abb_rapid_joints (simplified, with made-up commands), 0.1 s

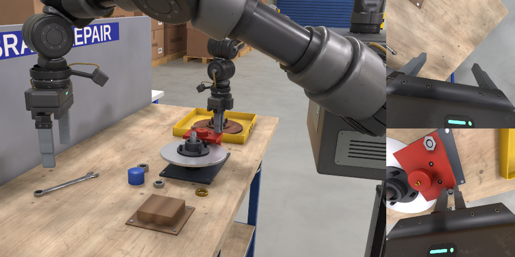R joints 115 57 -126 126 -70 2 -11, 410 -382 112, 0 0 -100, -24 -97 0, 16. L joints 123 23 -131 72 -74 37 149, 620 312 271, 0 0 -100, -27 96 0, 110. Torso joints 733. Base. Camera 234 946 544, 19 -93 -31, -98 -21 3
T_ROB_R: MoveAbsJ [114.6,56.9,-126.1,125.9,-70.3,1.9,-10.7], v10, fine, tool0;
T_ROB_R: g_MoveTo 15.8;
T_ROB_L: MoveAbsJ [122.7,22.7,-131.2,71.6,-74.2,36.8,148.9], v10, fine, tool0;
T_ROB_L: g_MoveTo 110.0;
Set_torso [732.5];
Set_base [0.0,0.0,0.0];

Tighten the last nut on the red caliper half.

T_ROB_R: MoveAbsJ [114.5,56.9,-125.8,126.0,-70.5,2.0,18.7], v20, fine, tool0;
T_ROB_R: g_MoveTo 0.0;
T_ROB_L: MoveAbsJ [122.8,22.7,-131.2,71.7,-74.2,36.9,148.8], v10, fine, tool0;
Set_base [0.1,0.0,0.0];
